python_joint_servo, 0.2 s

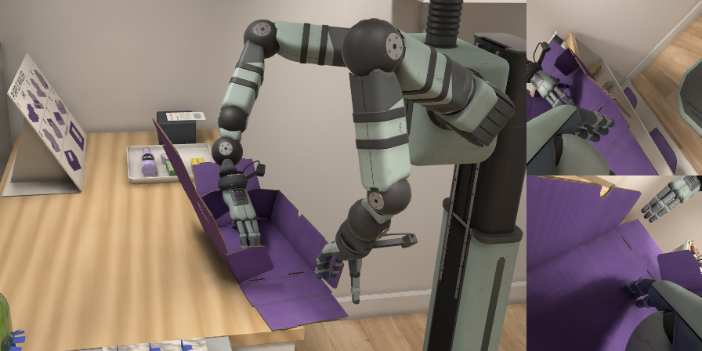R joints 99 22 41 95 11 -20 -111, 434 -52 803, 1 -3 -100, -16 99 -3, 81, tips 12 -21 97, 18 105 94, 4 108 92, -11 105 93. L joints 124 15 -30 131 -48 -7 -112, 304 241 853, -1 6 -100, -16 99 6, 81, tips 12 11 103, 18 -89 104, 3 -90 105, -11 -90 102. Torso joints 742. Base. Camera 701 1271 1530, -21 -90 -39, -98 21 3
right.servo_j([1.733, 0.391, 0.714, 1.655, 0.193, -0.354, -1.942])
right.gripper.move(0.081)
right.move_thumb(0.012, -0.021, 0.097)
right.move_index(0.018, 0.105, 0.094)
right.move_middle(0.004, 0.108, 0.092)
right.move_ring(-0.011, 0.105, 0.093)
left.servo_j([2.164, 0.270, -0.524, 2.281, -0.834, -0.120, -1.954])
left.gripper.move(0.081)
left.move_thumb(0.012, 0.011, 0.103)
left.move_index(0.018, -0.089, 0.104)
left.move_middle(0.003, -0.090, 0.105)
left.move_ring(-0.011, -0.090, 0.102)
torso.move(0.742)
base.move(0.000, 0.000, 0.000)

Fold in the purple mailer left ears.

right.servo_j([1.721, 0.367, 0.705, 1.641, 0.212, -0.340, -1.934])
right.move_thumb(0.012, -0.013, 0.101)
right.move_index(0.018, 0.096, 0.099)
right.move_middle(0.003, 0.106, 0.094)
left.servo_j([2.149, 0.305, -0.571, 2.410, -0.837, -0.052, -2.106])
left.move_middle(0.004, -0.090, 0.105)
left.move_ring(-0.011, -0.091, 0.102)
